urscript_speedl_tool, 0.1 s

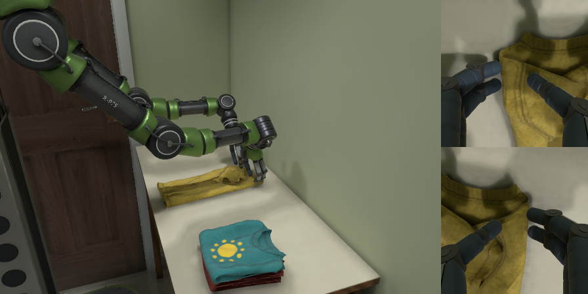R 113 609 1134, 10 98 15, 56 7 -82, 28, tips 0 -23 146, 12 22 147, -12 22 147. L 64 609 1249, 18 98 -3, 20 -7 -98, 28, tips 0 23 145, 12 -23 146, -12 -22 147. Base. Camera 649, -1 40 92, 100 2 0

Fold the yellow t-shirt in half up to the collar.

speedl(in_tool([-0.006, -0.011, 0.029, 0.00, 0.00, 0.00]), a=5) # right
rq_move(197) # right
set_thumb([0.000, 0.000, 0.000]) # right
set_index([0.000, 0.000, 0.000]) # right
set_middle([0.000, 0.000, 0.000]) # right
speedl(in_tool([-0.005, 0.001, 0.026, 0.00, 0.00, 0.00]), a=5) # left
rq_move(198) # left
set_thumb([0.000, 0.000, 0.000]) # left
set_index([0.000, 0.000, 0.000]) # left
set_middle([0.000, 0.000, 0.000]) # left
set_base([0.000, 0.000, 0.00])
